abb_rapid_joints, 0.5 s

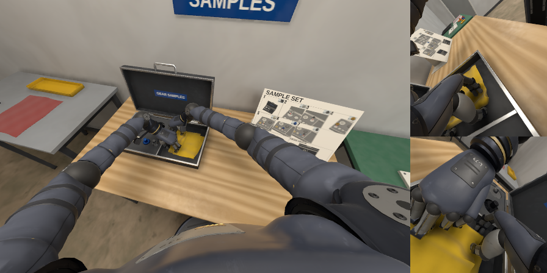R joints 57 2 -67 38 78 -45 -42, 638 36 27, 1 1 -100, 44 90 1, 28, tips 15 24 124, 24 69 125, 6 66 124, -10 40 66, -21 39 60. L joints 52 17 -62 53 91 -79 -94, 536 81 28, 0 0 -100, 45 89 0, 34, tips 15 -22 124, 24 -72 125, 6 -72 125, -10 -40 66, -21 -39 60. Torso joints 800. Base. Head -13 54. Camera 118 -19 682, 57 -12 -81, -22 -98 0
T_ROB_R: MoveAbsJ [56.7,1.9,-67.2,38.3,78.0,-45.2,-42.3], vmax, fine, tool0;
T_ROB_R: g_MoveTo 28.4;
T_ROB_R: Set_thumb [15.0,24.2,124.0];
T_ROB_R: Set_index [23.7,69.4,125.0];
T_ROB_R: Set_middle [6.2,66.0,124.1];
T_ROB_R: Set_ring [-9.9,40.5,65.8];
T_ROB_R: Set_little [-21.5,39.1,60.0];
T_ROB_L: MoveAbsJ [52.2,17.4,-62.3,52.9,90.7,-79.3,-93.7], vmax, fine, tool0;
T_ROB_L: g_MoveTo 34.5;
T_ROB_L: Set_thumb [15.3,-22.1,124.3];
T_ROB_L: Set_index [23.8,-71.6,125.3];
T_ROB_L: Set_middle [6.0,-71.5,125.2];
T_ROB_L: Set_ring [-10.2,-40.4,66.3];
T_ROB_L: Set_little [-21.5,-38.8,59.8];
Set_torso [800.3];
Set_base [0.0,0.0,0.0];
Set_head [-12.5,54.5];

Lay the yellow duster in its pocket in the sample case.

T_ROB_R: MoveAbsJ [59.5,8.7,-68.1,53.6,74.0,-51.0,-30.0], vmax, fine, tool0;
T_ROB_R: g_MoveTo 39.1;
T_ROB_R: Set_thumb [14.6,23.1,123.9];
T_ROB_R: Set_index [23.6,70.3,125.5];
T_ROB_R: Set_middle [5.2,87.0,126.9];
T_ROB_R: Set_ring [-9.9,40.6,65.9];
T_ROB_R: Set_little [-21.3,39.1,60.0];
T_ROB_L: MoveAbsJ [54.7,21.2,-60.3,63.1,91.3,-83.1,-85.2], vmax, fine, tool0;
T_ROB_L: g_MoveTo 34.8;
T_ROB_L: Set_thumb [15.2,-22.3,124.3];
T_ROB_L: Set_index [23.8,-71.5,125.4];
T_ROB_L: Set_middle [6.0,-72.2,125.2];
T_ROB_L: Set_ring [-10.3,-40.5,66.4];
T_ROB_L: Set_little [-21.2,-38.8,59.8];
Set_base [0.3,0.0,0.1];
